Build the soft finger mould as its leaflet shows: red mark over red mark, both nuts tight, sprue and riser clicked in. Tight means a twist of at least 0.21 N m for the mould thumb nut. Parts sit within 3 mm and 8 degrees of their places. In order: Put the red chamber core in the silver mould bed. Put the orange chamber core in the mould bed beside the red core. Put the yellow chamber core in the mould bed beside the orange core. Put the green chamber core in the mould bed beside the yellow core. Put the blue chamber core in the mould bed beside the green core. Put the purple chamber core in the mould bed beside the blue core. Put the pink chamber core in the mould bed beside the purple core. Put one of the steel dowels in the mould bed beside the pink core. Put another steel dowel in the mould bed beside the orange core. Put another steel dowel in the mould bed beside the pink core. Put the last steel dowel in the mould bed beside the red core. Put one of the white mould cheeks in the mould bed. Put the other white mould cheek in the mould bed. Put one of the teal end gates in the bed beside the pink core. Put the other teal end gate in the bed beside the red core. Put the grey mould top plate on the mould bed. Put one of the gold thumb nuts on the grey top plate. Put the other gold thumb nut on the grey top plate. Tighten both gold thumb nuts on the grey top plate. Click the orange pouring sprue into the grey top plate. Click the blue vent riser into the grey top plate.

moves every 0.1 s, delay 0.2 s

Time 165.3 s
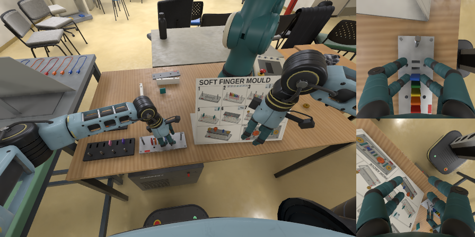C553 R563594310500600500441500419048t519468631i519532631m481532631r481468631e625550266 L492637327532595503514498401032t519524631i519476631m481481629r481516628e411572285

Lm500496502r500506503
Lm500496502
Lr500504502
hold
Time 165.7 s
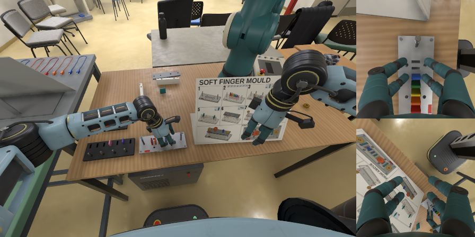C553 R563594309500600500441500419048t519468631i519532631m481532631r481468631e625550266 L492637327532595503514498401032t519524631i519476631m481478630r481521630e411572285

L499492499r500501500
L499479499
L493466499t500497499i500504499m500504499r500495499
L483458498t500494498i500509497m500510497r500490497
L467461498t500498499i500503499m500504499r500497499
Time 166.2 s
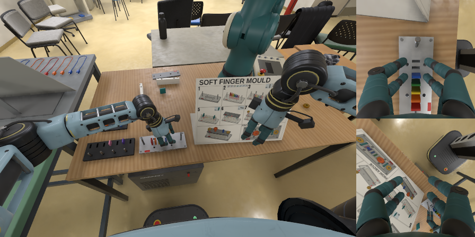C553 R563594309500600500441500419048t519468631i519532631m481532631r481468631e625550266 L492634327532595503514498401032t519524631i519476631m481476631r481524631e410571285

L450474498501501499500t500501501i500499501m500499501r500502501
L438488498t500502501
L432496498m500497501
L431499498500500500500
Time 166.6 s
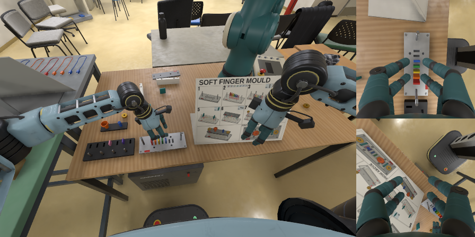C553 R563594309500600500441500419048t519468631i519532631m481532631r481468631e625550266 L482621327533594504514499401024t519521630i519481630m481481630r481519630e401565281

L431501498500500500500
L437506497
L448516498500500500500
L463524498
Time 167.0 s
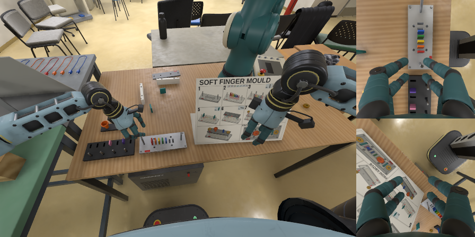C553 R564594310500600500441500419048t519468631i519532631m481532631r481468631e625550266 L458620327534594504514500401027t519522631i519478631m481478631r481522631e389563268

L479529499
L491525499
L497515499
L499505498501500500500
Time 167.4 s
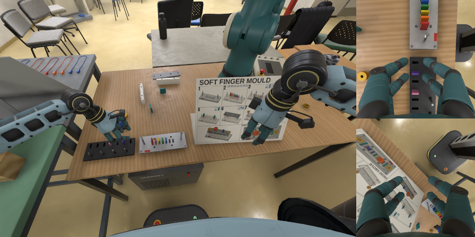C553 R564594310500600500441500419048t519468631i519532631m481532631r481468631e626550266 L444627326534594504514500401027t519522631i519478631m481478631r481522631e384564260

L500500499
hold
hold
hold
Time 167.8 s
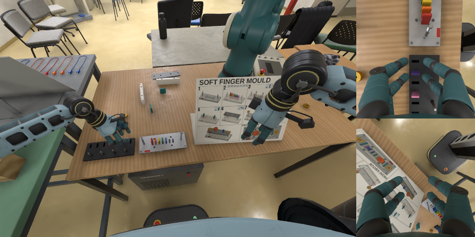C553 R563594310500600500441500419048t519468631i519532631m481532631r481468631e625550266 L443631326534594505514500401027t519522631i519478631m481478631r481522631e384565260

hold
hold
L501499499
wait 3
L500504499
L499508499
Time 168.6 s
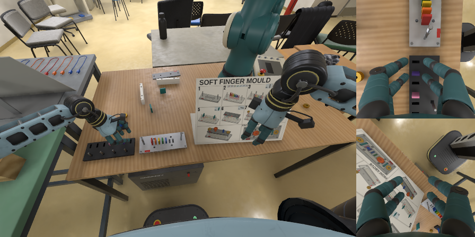C553 R563594310500600500441500419048t519468631i519532631m481532631r481468631e625550266 L443631326534594505514500401027t519522631i519478631m481478631r481522631e384565260

L499511499
L500511499t500495500i500505500m500505500r500495500
L500510499
L500509499i500505500m500505500r500495500
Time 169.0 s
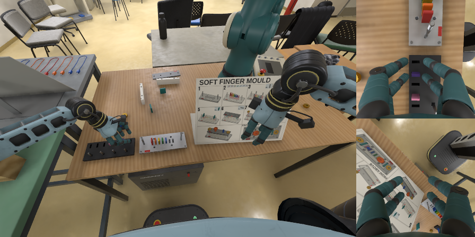C553 R563594310500600500441500419048t519468631i519532631m481532631r481468631e625550266 L443634326534594505514500401027t519522631i519478631m481478631r481522631e384566260

L500506499i500504499m500504499r500495499
Lt500492497i500514495m500514495r500486495
Lt500486494i500522490m500523490r500477490
Lt500487494i500520490m500523489r500477489
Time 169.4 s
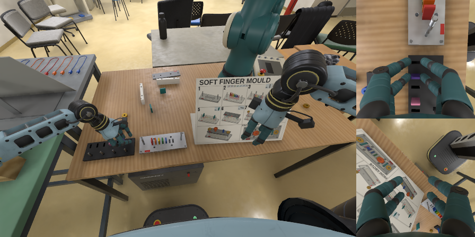C553 R563594310500600500441500419048t519468631i519532631m481532631r481468631e625550266 L443637326534594505514500401016t519517631i519484631m481483631r481517631e385567260

Lt500494498i500509495m500520491r500480491
Lt500507504i500488505m500500501r500500501
hold
Lr500499500
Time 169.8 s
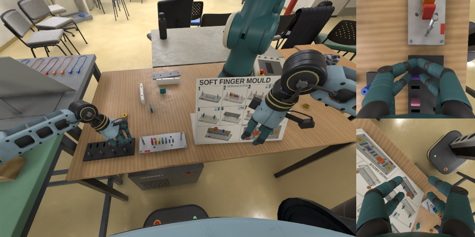C553 R563594310500600500441500419048t519468631i519532631m481532631r481468631e625550266 L443637326534594505514500401000t519509628i519497626m481485631r481515631e385567260

Lm500502500
Lm500503499
Lr500497499
L500498499m500504499
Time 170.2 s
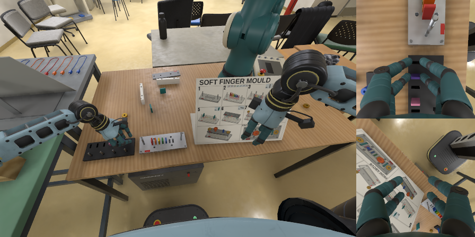C553 R563594310500600500441500419048t519468631i519532631m481532631r481468631e625550266 L443637326534594505514500401013t519515631i519486631m481483632r481517632e385567260

L500487499m500504499e498492501
L500473499
L502459499m500504498r500496499
L507451499
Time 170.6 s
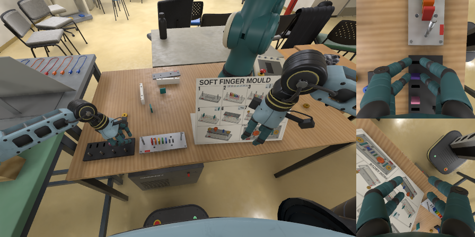C553 R564594310500600500441500419048t519468631i519532631m481532631r481468631e625550266 L443634326534594505514500401014t519515631i519485631m481483632r481517632e385566260

L522455500m500504498r500496498
L540466500m500505498r500495498
L555482501499500500500
L563493501
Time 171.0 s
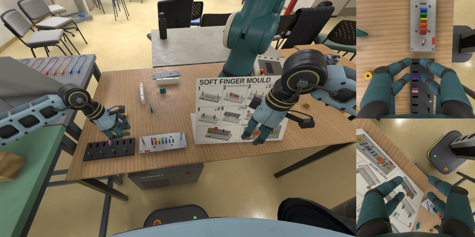C553 R564594310500600500441500419048t519468631i519532631m481532631r481468631e626550266 L448619327534594505514501401014t519515631i519485631m481484631r481517631e384561261

L566500501r500495498
L567502500r500494498
L567504500m500506499e538503535
L565507500e542505533
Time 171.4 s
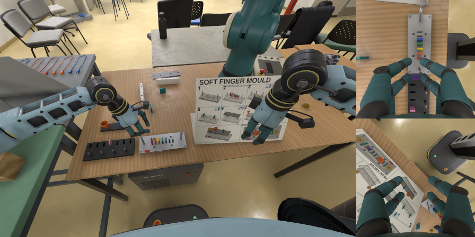C553 R563594310500600500441500419048t519468631i519532631m481532631r481468631e625550266 L470616327533594504514500401014t519515631i519485631m481484631r481516631e392562272

L555519500e539511525
L542532500m500506498r500494498e532517516
L525539499r500493498
L510538499m500507498
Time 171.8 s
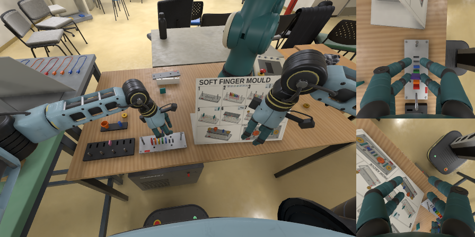C553 R563594309500600500441500419048t519468631i519532631m481532631r481468631e625550266 L491621328533594504514499401014t519515631i519485631m481484632r481516631e406564284

L501527498
Lm500507497
L499504499
Lr500492498
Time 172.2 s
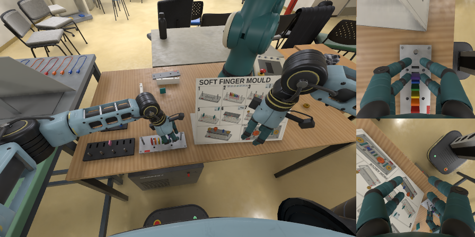C553 R563594309500600500441500419048t519468631i519532631m481532631r481468631e625550266 L496633328534594504514499401014t519515631i519485631m481484632r481516631e412570286

hold
hold
hold
Lm500508497r500492497
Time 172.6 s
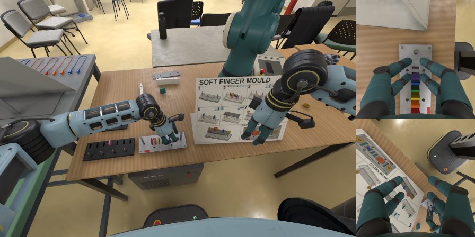C553 R563594309500600500441500419048t519468631i519532631m481532631r481468631e625550266 L496633328534594505514500401014t519515631i519485631m481484631r481516631e412571286

L498499499
Lr500491497
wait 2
Lm500509498
L500501499500500499500
L500503498
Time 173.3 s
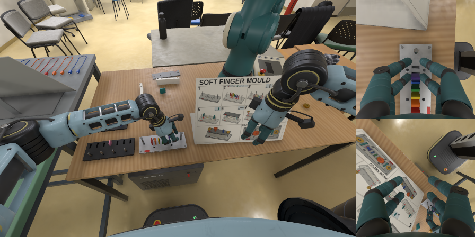C553 R563594309500600500441500419048t519468631i519532631m481532631r481468631e625550266 L496633328534594505514500401014t519515631i519485631m481484631r481516631e412571286

L500504498m500509497
L499505499500500499500
L499505499m500510496r500490496
L499506499
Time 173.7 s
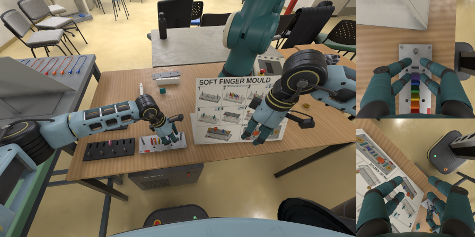C553 R563594309500600500441500419048t519468631i519532631m481532631r481468631e625550266 L496634328535594504514500401014t519515631i519485631m481484632r481516631e412571286

L500506499
L500505499
L500503499
L499501499
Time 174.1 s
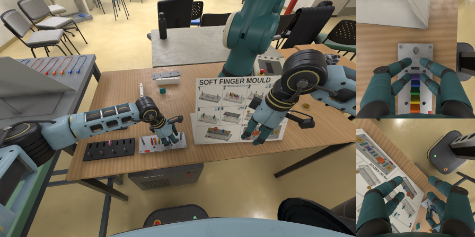C553 R563594309500600500441500419048t519468631i519532631m481532631r481468631e625550266 L496636328535593504514499401014t519515631i519485631m481484631r481516631e412572285

hold
Lm500511496
hold
Lt500505500i500495500m500506496r500495497
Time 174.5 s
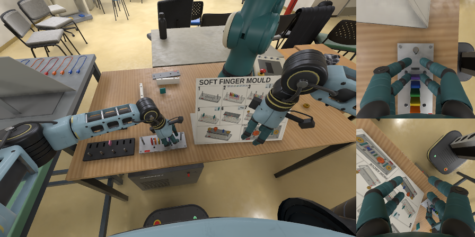C553 R563594309500600500441500419048t519468631i519532631m481532631r481468631e625550266 L496637328535593504514499401014t519515631i519485631m481484631r481516631e412573285

Lt500509500i500491500m500500497r500500497
Lm500499497r500501498
Lm500498498r500502498
Lm500497499r500503499
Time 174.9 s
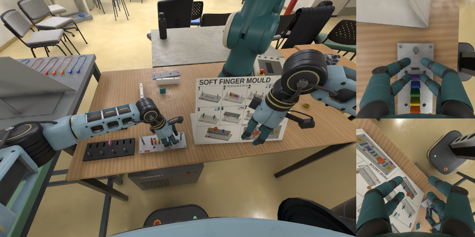C553 R563594309500600500441500419048t519468631i519532631m481532631r481468631e625550266 L496637328535593504514499401022t519520631i519481631m481484630r481517630e412573285

Lm500496501r500504500
Lm500495502r500505502
Lm500495502r500504502
Lr500503502
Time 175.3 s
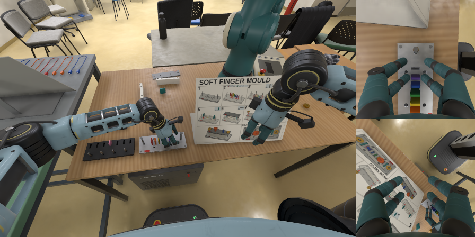C553 R563594309500600500441500419048t519468631i519532631m481532631r481468631e625550266 L496637328535593504514499401032t519524631i519476631m481481629r481520629e412573285

Lm500498501
hold
hold
L499487499
L499473499
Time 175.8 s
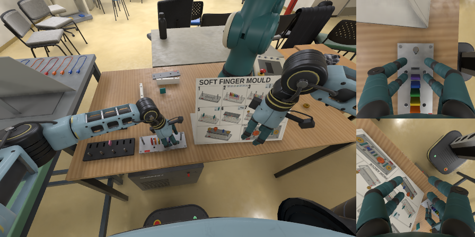C553 R563594309500600500441500419048t519468631i519532631m481532631r481468631e625550266 L496637328535593504514499401032t519524631i519476631m481476631r481524631e412573285

L495459499
L488455498t500499500i500501500m500501500r500499500
L471462498t500495499i500506499m500506499r500493499
L455476497t500499500i500501500m500501500r500499500
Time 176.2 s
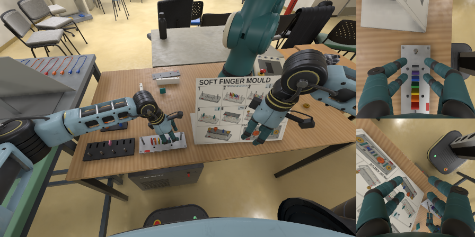C553 R563594309500600500441500419048t519468631i519532631m481532631r481468631e625550266 L495627328535593505514500401032t519524631i519476631m481476631r481524631e411569286

L442490496t500495499i500507498m500507498r500492498
L437499496500500501500t500501500i500499500m500499500r500501500
L435504495
L435506495i500497501
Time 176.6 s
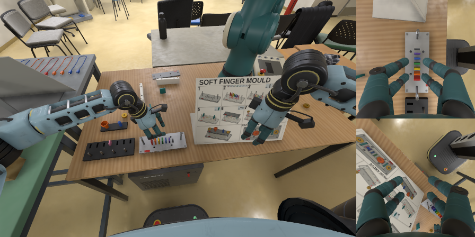C553 R563594309500600500441500419048t519468631i519532631m481532631r481468631e625550266 L479619327536593505514500401023t519520631i519481630m481480630r481519630e400565280

L434506496
L434506496
L435506496
L436507496
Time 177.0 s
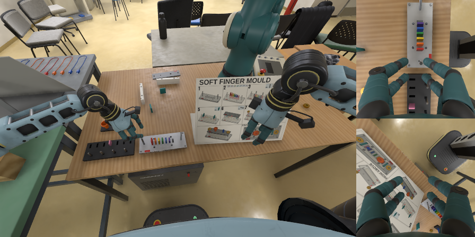C553 R563594310500600500441500419048t519468631i519532631m481532631r481468631e625550266 L456621326535594505514501401028t519522631i519478631m481478631r481521631e388563267

L442510496
L451516496e491496481
L467522497
L483524499500500501500
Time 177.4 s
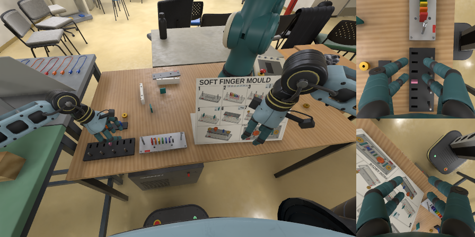C553 R564594310500600500441500419048t519468631i519532631m481532631r481468631e626550266 L434624325535594505514500401028t519522631i519478631m481478631r481521631e381562255

L494518499
hold
L500501499500500501500
L500499499
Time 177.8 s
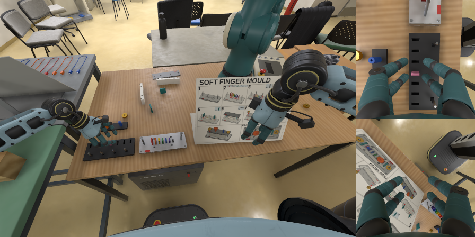C553 R564594310500600500441500419048t519468631i519532631m481532631r481468631e625550266 L428632324535594505514500401028t519522631i519478631m481478631r481521631e380562253

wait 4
L501500499
hold
hold
hold
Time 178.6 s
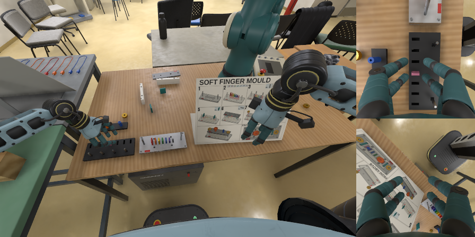C553 R564594310500600500441500419048t519468631i519532631m481532631r481468631e625550266 L428632324534594505514500401028t519522631i519478631m481478631r481521631e380562253

L500505500
L500510500t500496500i500504500m500504500r500496500
L500514500
L500513499t500496500i500504500r500496500
L500509499t500496500i500504500m500504500r500496500
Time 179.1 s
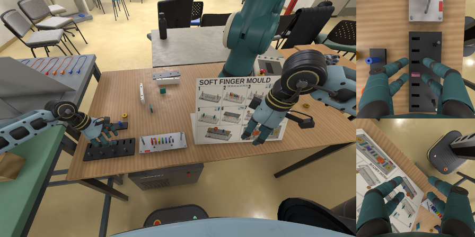C553 R564594310500600500441500419048t519468631i519532631m481532631r481468631e625550266 L428634324534594504514500401024t519520631i519480631m481479631r481520631e381563253

L500504499t500501500i500501500m500500501r500499500
Lt500495498i500509497m500509497r500491497
Lt500488495i500519492m500519492r500480492
Lt500482492i500526486m500527486r500473486
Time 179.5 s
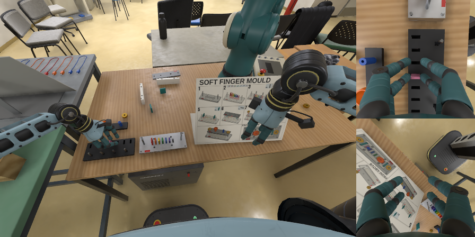C553 R564594310500600500441500419048t519468631i519532631m481532631r481468631e625550266 L428637324534594504514500401018t519517631i519483631m481482631r481517631e381564254

Lt500488494i500519489m500525487
Lt500496499i500507497m500519492r500480491
Lt500503502i500497502m500510497r500490496
Lt500509503i500489504m500501499r500498499
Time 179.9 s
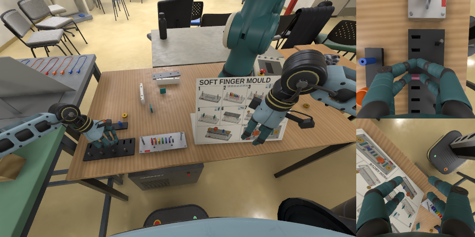C553 R564594310500600500441500419048t519468631i519532631m481532631r481468631e625550266 L428637324534594505514500401000t519508627i519497625m481485630r481515630e381564254

Lm500502499
Lt500504501i500494502m500505498r500495498
Lt500495499i500505498m500512496r500488496
Lt500488495i500517492m500522490r500478490
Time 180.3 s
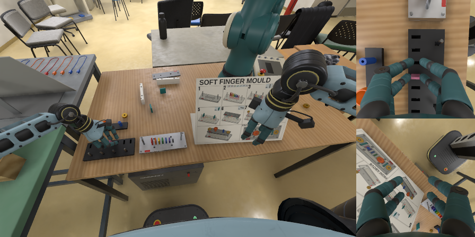C553 R564594310500600500441500419048t519468631i519532631m481532631r481468631e625550266 L428637324534594505514500401011t519516630i519488629m481483630r481516630e381564254

Lt500483492i500524487m500529485r500471484
Lt500489495i500516491m500526487r500474486
Lt500497499i500505497m500519491r500480491
Lt500503501i500496501m500510496r500489496
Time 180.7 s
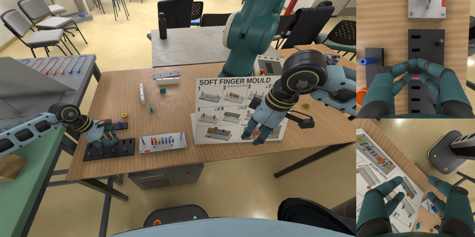C553 R564594310500600500441500419048t519468631i519532631m481532631r481468631e625550266 L428637324534594505514500401000t519508627i519497625m481485630r481515630e381564254

Lt500509503i500488505m500501500r500498500
Li500489504
Lt500503501i500496502m500507498r500493498
Lt500493497i500509496m500515494r500484493
Lt500486494i500520490m500524488r500475487
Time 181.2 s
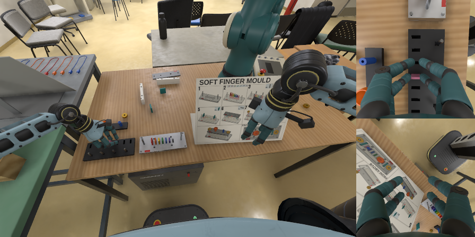C553 R564594310500600500441500419048t519468631i519532631m481532631r481468631e625550266 L428637324534594505514500401010t519515630i519489629m481483631r481516631e381564254

Lt500487494i500519490m500526487r500474486
Lt500493497i500511494m500524488r500476488
Lt500500501i500501500m500514494r500485494
L500496499t500507503i500491504m500504499r500495499
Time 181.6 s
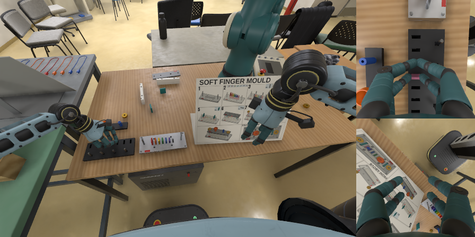C553 R564594310500600500441500419048t519468631i519532631m481532631r481468631e625550266 L428637324534594505514500401000t519508627i519497625m481484630r481515630e381564254

L500484499t500508503i500488504m500502499r500498499
L501471499t500506502i500491503m500503499r500497499
L506459500t500498499i500502499m500511496r500489496
L515455500t500490496i500514494m500519492r500481492
L532462501t500485493i500521489m500526487r500473486
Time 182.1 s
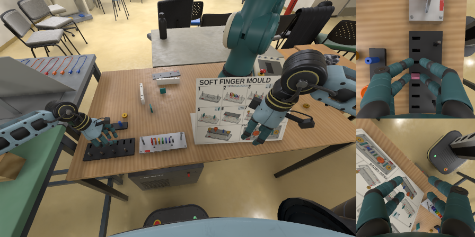C553 R564594310500600500441500419048t519468631i519532631m481532631r481468631e625550266 L428633324534594505514500401012t519516630i519488629m481483630r481516631e381563253

L547473502t500490495i500516492m500525488r500475487
L558485502t500497499i500505498m500519492r500481491e514500529
L562492503t500504502i500495502m500510497r500491496e518501533
L564495502t500509503i500488504m500502499r500498499
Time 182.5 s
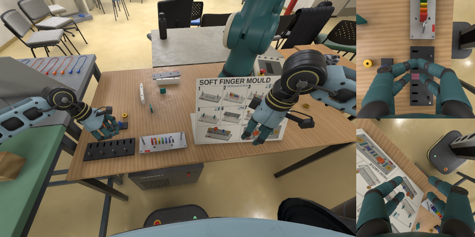C553 R564594310500600500441500419048t519468631i519532631m481532631r481468631e626550266 L438619325534594505514500401000t519508627i519497625m481484630r481514630e381560256

L564496502i500489504m500502499
L564496502t500502501i500497502m500507498r500493498
L564496502t500492498i500510496m500516494r500484494
L564497502t500484493i500522488m500527487r500473486
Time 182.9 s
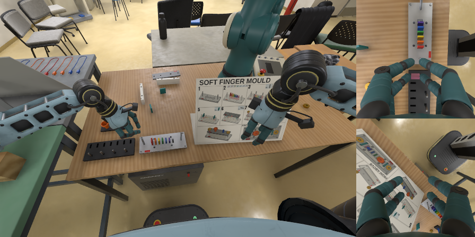C553 R563594310500600500441500419048t519468631i519532631m481532631r481468631e625550266 L460617326533594504514500401011t519515629i519488628m481483630r481516630e389561269

L564498502t500484492i500522486m500529484r500471483
L562504503t500493496i500512493m500525487r500475486
L555513502t500499500i500502499m500516493r500484493
L540527501501499499500t500506503i500492504m500507498r500494498
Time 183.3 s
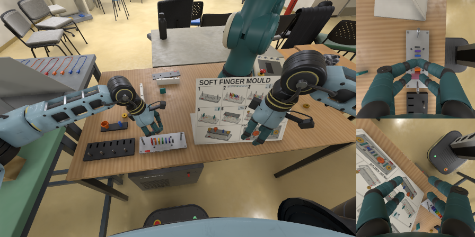C553 R563594309500600500441500419048t519468631i519532631m481532631r481468631e625550266 L483616328533594504514499401000t519508627i519497625m481484630r481514630e402563282

L523538500t500509504i500488505m500502500r500498500
L509541499t500507502i500490504m500503499r500497499
L502535499t500499499i500501499m500510496r500489496
L499522499t500491496i500512494m500517492r500482492
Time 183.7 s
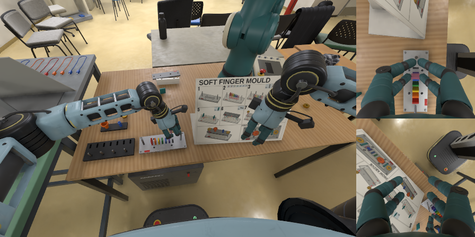C553 R563594309500600500441500419048t519468631i519532631m481532631r481468631e625550266 L499624328533594504514499401005t519513629i519491628m481483631r481516630e414567288

Lt500488495i500518491m500523489r500477489
L499502499
Li500513495r500477489
Lt500492497
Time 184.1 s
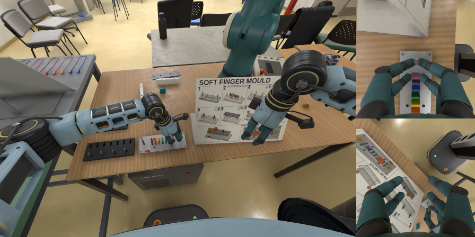C553 R563594309500600500441500419048t519468631i519532631m481532631r481468631e625550266 L500633329534594505514500401003t519511628i519492627m481484630r481515630e416572287

L499501499r500478489
L499503498500501500500i500512494
L498505498m500521491r500479490
L498507498t500493498i500511495m500520492r500480491
L499499499500500500500t500494498i500510495m500519492
Lm500520491
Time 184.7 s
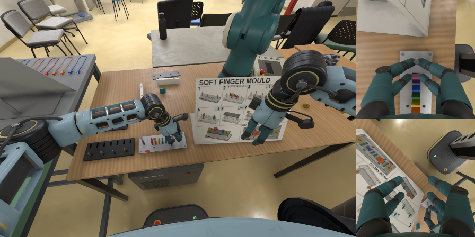C553 R563594310500600500441500419048t519468631i519532631m481532631r481468631e625550266 L500634329535594505514500401002t519511628i519492627m481484630r481515630e416572287

L501496499
hold
hold
hold
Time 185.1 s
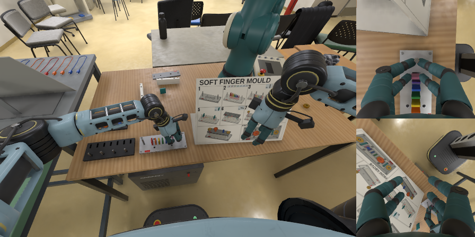C553 R563594309500600500441500419048t519468631i519532631m481532631r481468631e625550266 L500634328534594505514500401001t518510628i519493627m481484630r481515630e416572287

L500498498t500496499i500507497m500517493r500483493
Lt500497499i500506498m500515494r500484494
Lt500498499i500505498m500514494r500486494
Lt500499500i500504498m500513495r500487495
Lt501500500i500504498m500512495r500488495
Li500503499m500511496
Lm500510496r500489496
Lt499500500i500502499r500490496
L501500498r500489496
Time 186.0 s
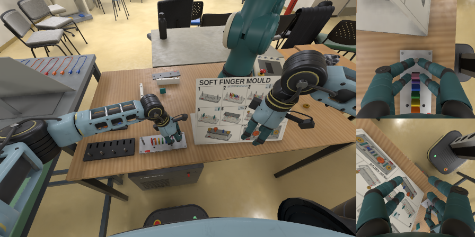C553 R563594309500600500441500419048t519468631i519532631m481532631r481468631e625550266 L500634328534594505514500401003t519511629i519491628m481484630r481515630e415572287

L502502498
L502504498499501500500i500503498
L501505498t501500500i500505498m500511496
L500506498t501499500m500512496
L499506498t501499499i500506497m500512495r500488495
L499506498
